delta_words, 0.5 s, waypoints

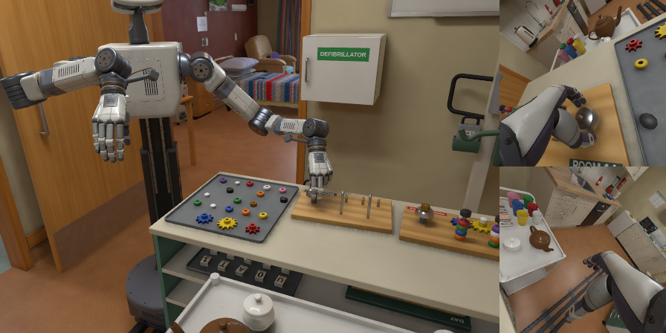R -332 310 874, 0 100 0, 12 0 -99, 96, tips 15 -12 123, 21 106 124, 4 106 125, -13 107 122, -28 104 102. L 213 573 1129, 0 100 0, -2 0 100, 63, tips 15 -7 124, 24 -85 125, 7 -85 125, -10 -42 61, -22 -39 55. Base. Camera 640, -1 39 92, 100 2 0

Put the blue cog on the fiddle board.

R right 0 L left 8 up 37 near 1 cw 1 close 1t500499500i500499500m500499500r500500504l500500504 B500500500
